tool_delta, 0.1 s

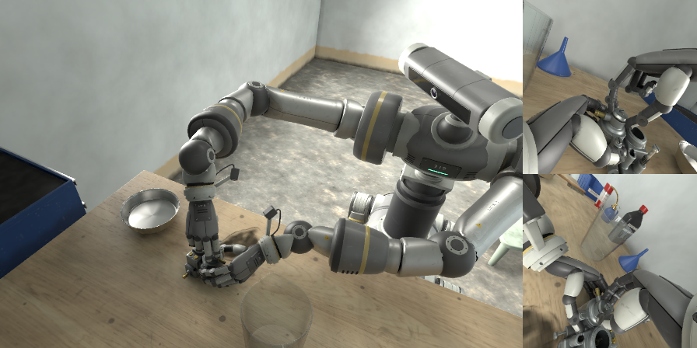R -93 589 477, 0 100 -3, 18 -3 -98, 20, tips 13 23 104, 20 55 105, 5 56 105, -8 35 50, -18 34 45. L -95 627 481, -87 34 34, 37 1 93, 55, tips 13 -12 103, 18 -79 105, 3 -80 104, -10 -69 101, -23 -72 92. Camera 669, 1 62 78, 100 -2 0

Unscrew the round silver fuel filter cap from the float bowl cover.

R500500501500501452486t500504499i499497499m500498499r500500500l500500501 L500500500500500500485t505459487i499532496m500519497r500504500l500500500
